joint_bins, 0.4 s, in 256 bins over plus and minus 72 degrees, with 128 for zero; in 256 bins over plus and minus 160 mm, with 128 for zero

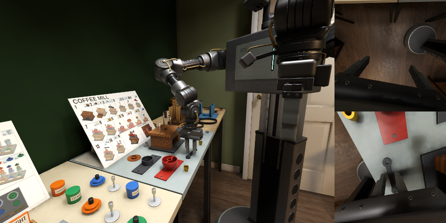R joints 85 13 -126 111 -56 -17 -28, 396 -135 872, 0 0 -100, 53 -85 0, 25. L joints 125 42 -127 120 -67 16 -82, 460 310 1129, 0 0 -100, -91 -41 0, 110. Torso joints 852. Base. Camera 809 471 1227, -42 -89 -19, -90 44 -4

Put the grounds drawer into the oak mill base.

127 128 128 126 129 128 127 59 128 128 128 128 128 128 128 255 128 128 128 128
